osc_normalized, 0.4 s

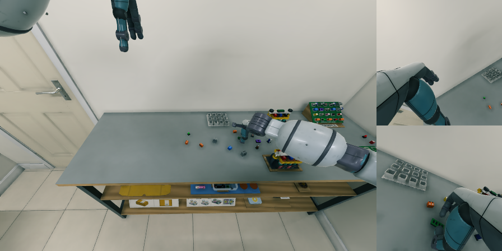R 721 -341 18, 0 0 -100, 93 -38 0, 15, tips 25 33 133, 26 82 135, 9 54 93. L 655 159 553, 0 0 -100, -100 0 0, 119, tips 21 14 152, 30 -130 154, 6 -130 154. Base. Camera 188 -2 646, 72 -1 -70, -2 -100 0

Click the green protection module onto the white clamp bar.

[-0.004, -0.004, -0.085, 0.000, 0.000, 0.000, 0.75, 0.000, 0.000, 0.000, 0.000, 0.000, 0.000, 0.000, 0.000, 0.000, 0.000, 0.000, 0.000, 0.000, 0.000, 0.000, -1.00, 0.000, 0.000, 0.000, 0.000, 0.000, 0.000, 0.000, 0.000, 0.000, 0.000, 0.000, 0.000]
